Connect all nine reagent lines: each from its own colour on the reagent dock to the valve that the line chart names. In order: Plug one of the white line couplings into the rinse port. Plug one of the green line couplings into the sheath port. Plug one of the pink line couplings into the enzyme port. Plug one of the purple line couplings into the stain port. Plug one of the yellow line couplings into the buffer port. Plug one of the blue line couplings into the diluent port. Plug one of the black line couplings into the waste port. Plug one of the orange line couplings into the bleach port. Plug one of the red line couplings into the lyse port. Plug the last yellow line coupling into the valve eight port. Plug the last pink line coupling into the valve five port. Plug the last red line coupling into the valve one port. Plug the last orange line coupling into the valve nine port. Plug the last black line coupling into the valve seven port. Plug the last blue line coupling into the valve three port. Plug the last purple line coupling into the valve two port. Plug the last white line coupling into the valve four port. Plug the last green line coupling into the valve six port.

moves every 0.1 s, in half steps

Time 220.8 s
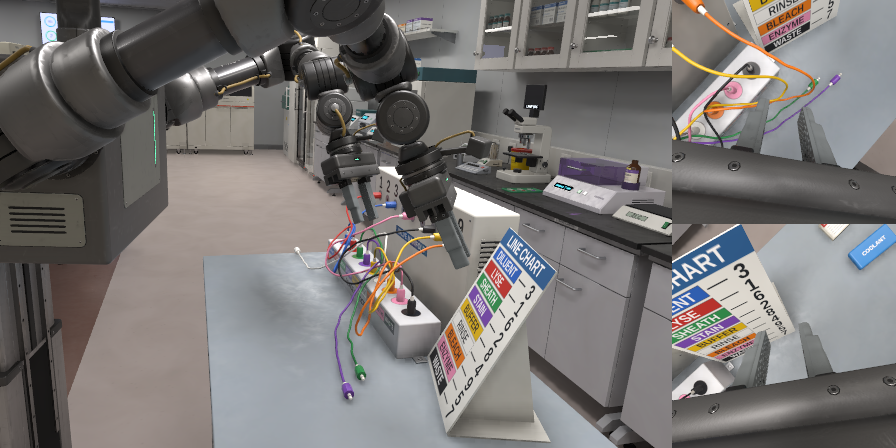C515 R546559432545588487473500404032e493473390 L515564501532588466427500432032e474486583

L478498388500532500500e546496424
L479500390500530500500e543498421
L480504393498530499500e538504422
L481518403498528499500e534514427
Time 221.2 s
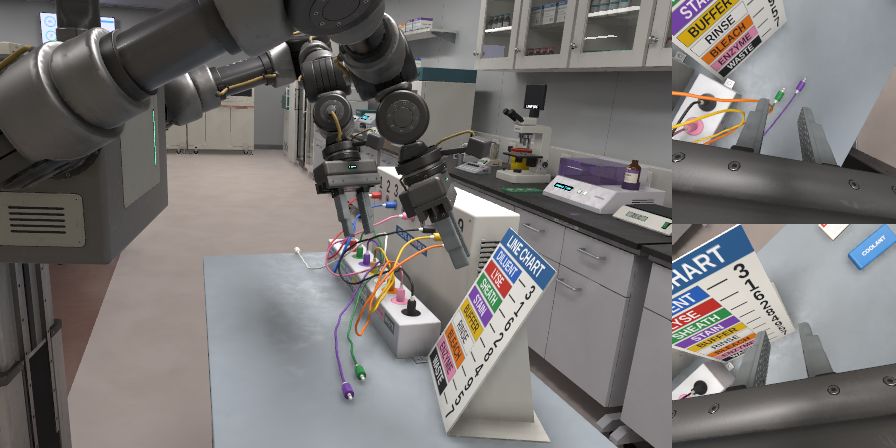C515 R546559432545588487473500404032e493473390 L511565477524588459413500450032e483485566

L484538421500526500500
L488564446500522500500
L492586466498520499500
L494602479498516499500
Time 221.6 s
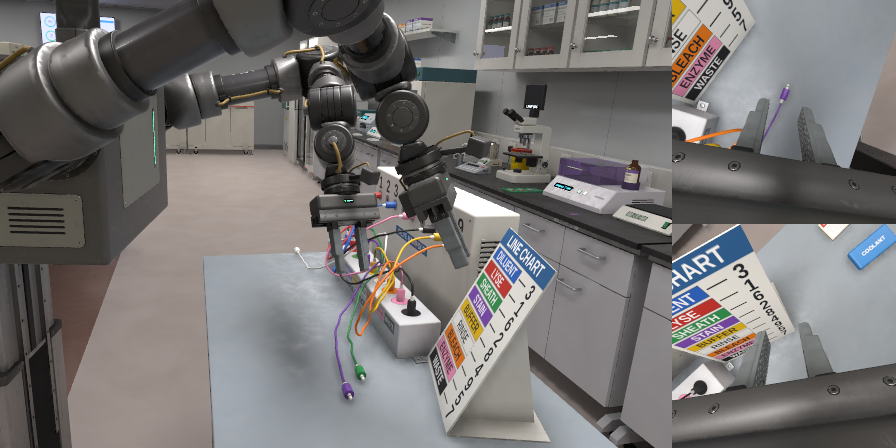C515 R545559432545588487473500404032e493473390 L508580466517588456406500465032e490495555

L496610488500516500500e520580483
L496608488500516500500e515578480
L496608486500514500500e511584485
L496598486500512500500e509578486
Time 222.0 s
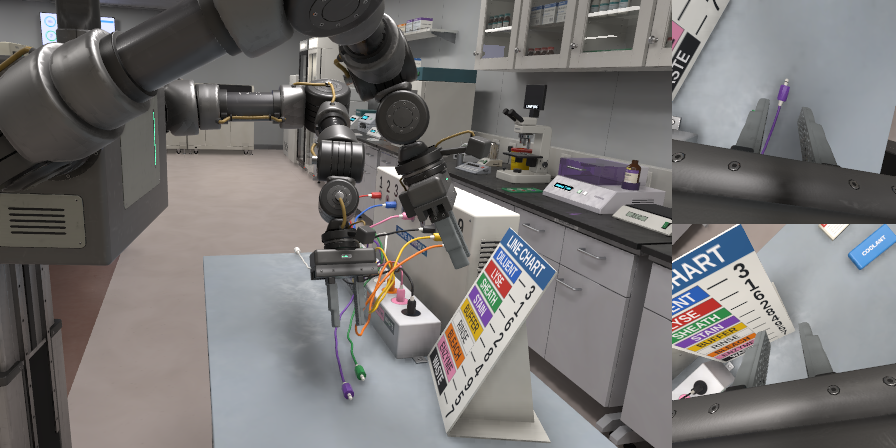C515 R546559432545588487473500404032e493473390 L508604463511588455403500475032e493513551

L496584488498512499500e504562482
L496564494498508499500e501546492
L497538497500504500500e500530494
L501516498501502498500
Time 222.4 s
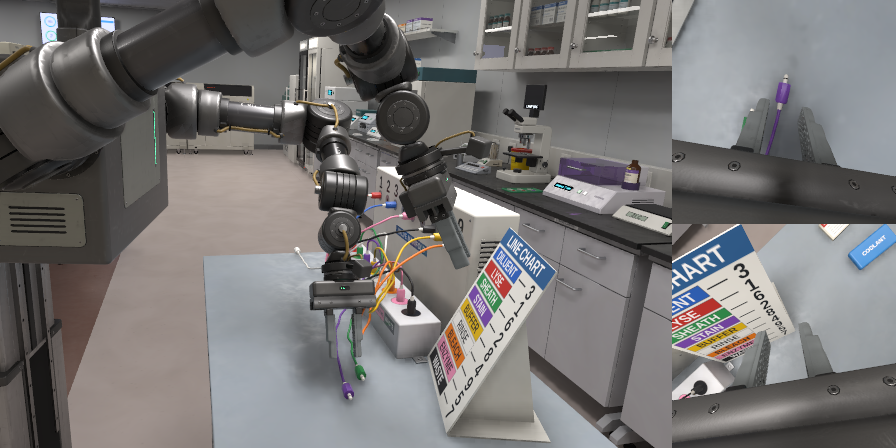C515 R546559432545588487473500404032e493473390 L507616462509588454402500481032e494524548

hold
L500500500500500500500
hold
hold
L501508496
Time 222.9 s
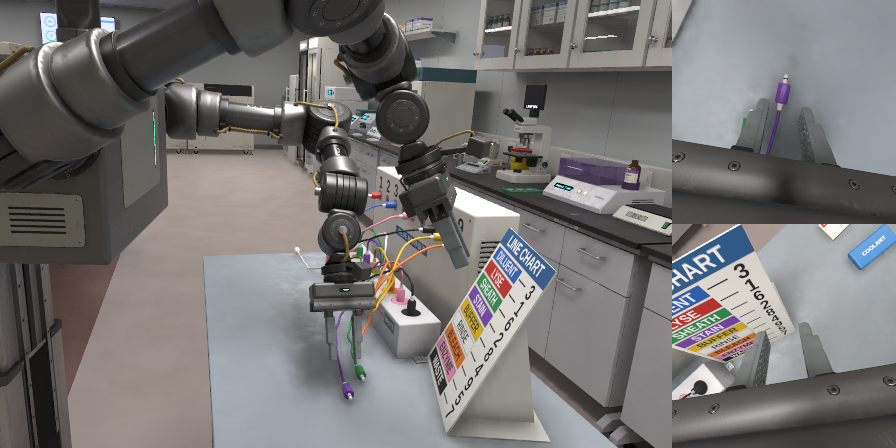C515 R546559432545588487473500404032e493473390 L507616462509588454402500481032e494524548

L503518490
L503532484
L504542480
L504542480
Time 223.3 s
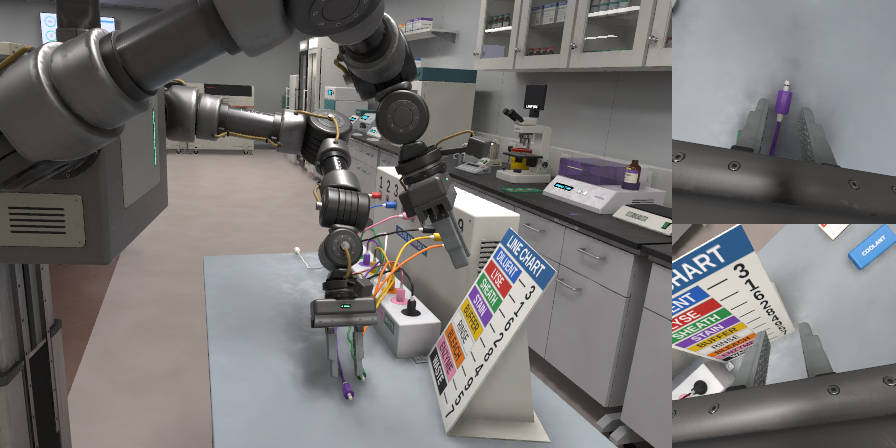C515 R545559432545588487473500404032e493473390 L508622459509588454402500481032e494529544

L506534483
L502524488
L500514494
L499506496
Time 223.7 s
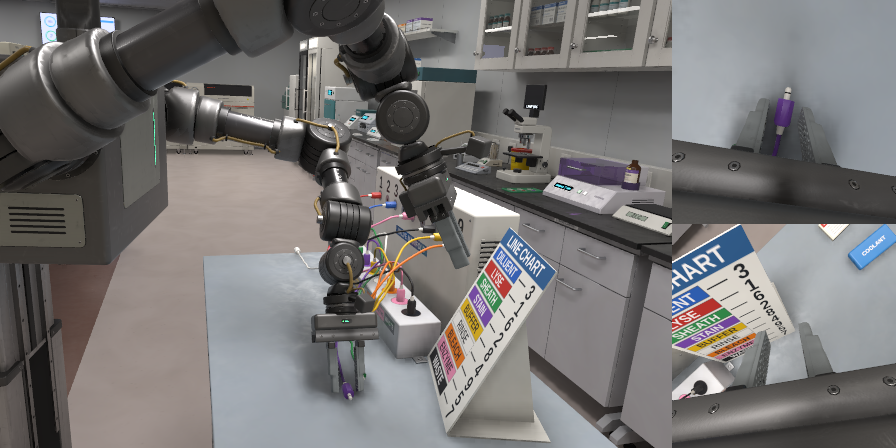C515 R546559432545588487473500404032e493473390 L509628456509588454402500481032e494534541

hold
L500500500499500502500
L500498500499500502468
hold
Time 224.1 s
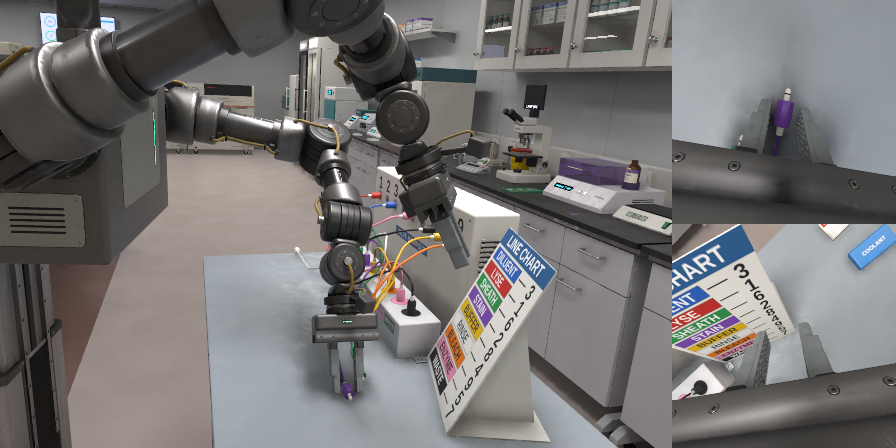C515 R546559432545588487473500404032e493473390 L509628456508588454402499481021e494534541

L500500500
hold
hold
hold
L499492504
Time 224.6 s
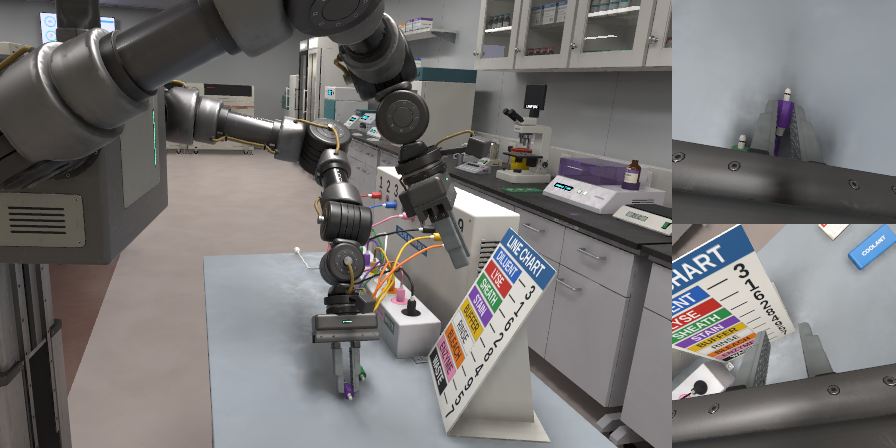C515 R546559432545588487473500404032e493473390 L509628456508588454402499481015e494534541

L499478510
L499458515
L496438520500498500500
L498418520500494500500
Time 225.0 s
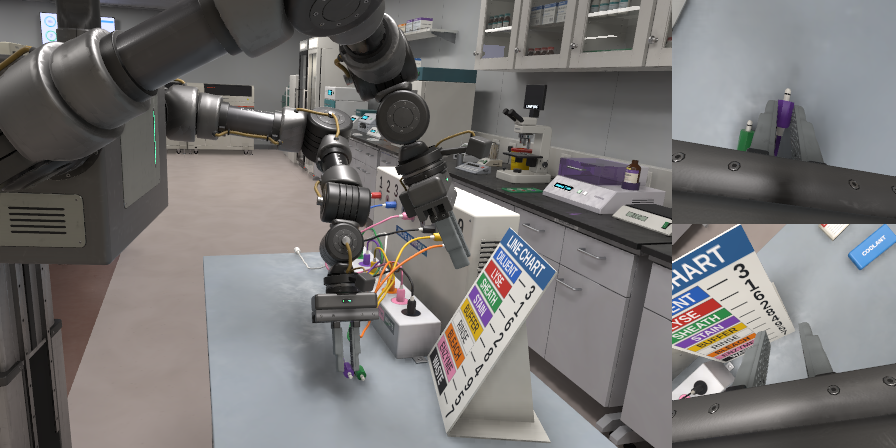C515 R546559432545588487473500404032e493473390 L508620459509588454402500480015e494528545

L499404521500492500500e500424525
L501396517502490501500
L501388515500488500500
L502388513500486500500
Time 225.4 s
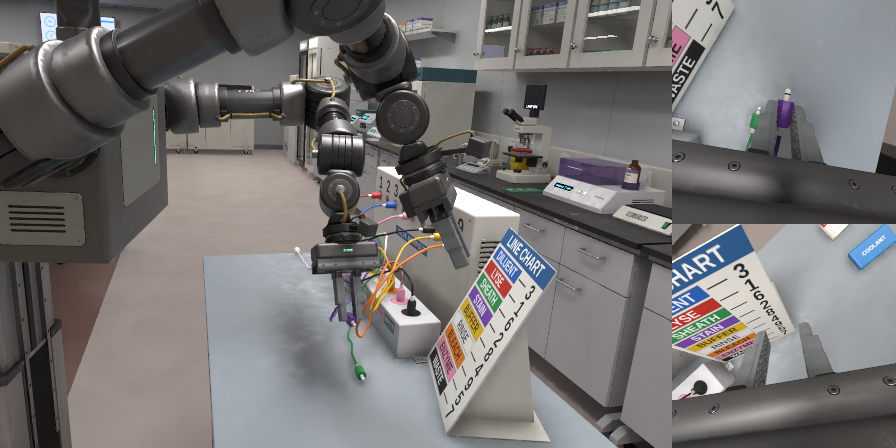C515 R546559432545588487473500404032e493473390 L509595463514588455404500472015e493511550

L501386515500486500500
L501388515501486503500e480410515
L503392518501486503500e476414515
L504402527500484500500e472428527
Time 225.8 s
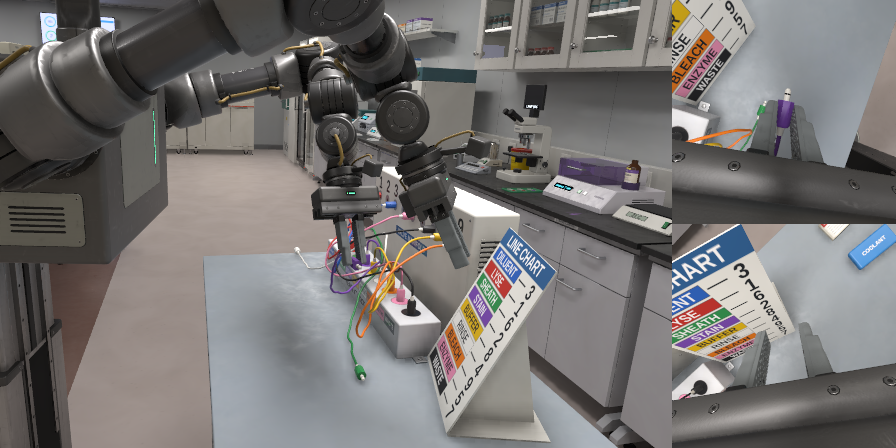C515 R546559432545588487473500404032e493473390 L509571467518588457408499461015e489493555

L503420541500482500500e469440536
L505448567500478500500
L509470589500476500500
L510488604500474500500
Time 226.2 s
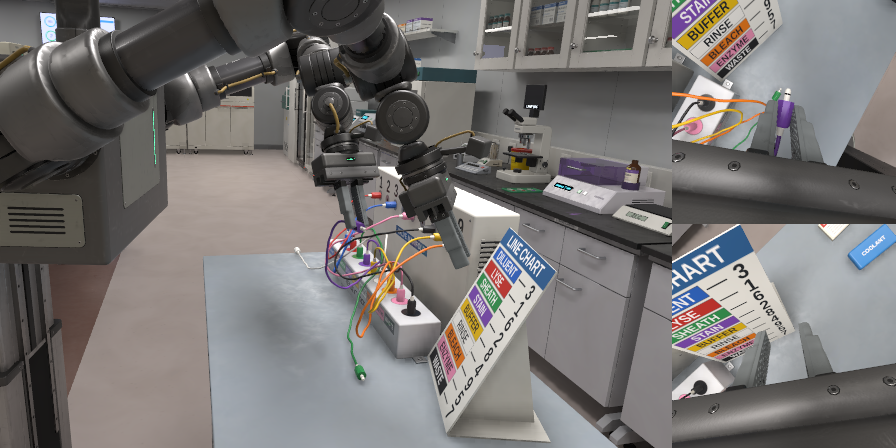C515 R545559432545588487473500404032e493473390 L511561482525588460416500446015e482484566

L511498613500472500500
L509502614502472501500e452500581
L509500613502472501500e449502578
L509500613502470501500e445506577
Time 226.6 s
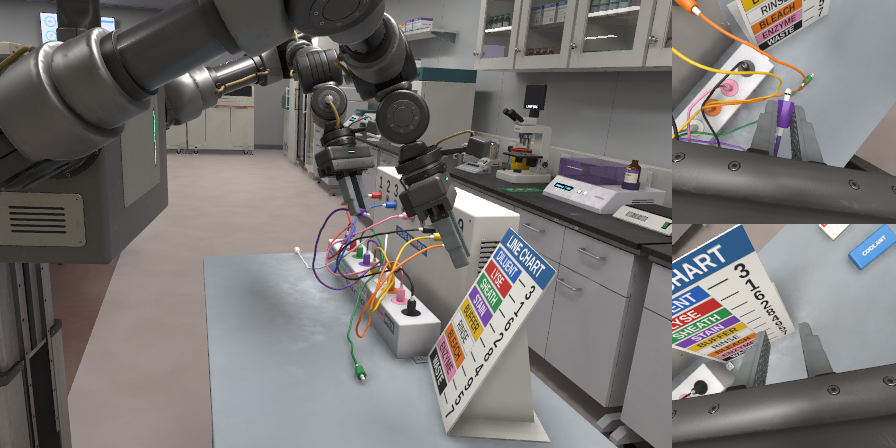C515 R546559432545588487473500404032e493473390 L513561507533588466429500430015e472485584

L508500616502470501500e442510574
L509500614500472500500e440512569
L510500617500472500500e436514567
L509500614500472500500e439518558
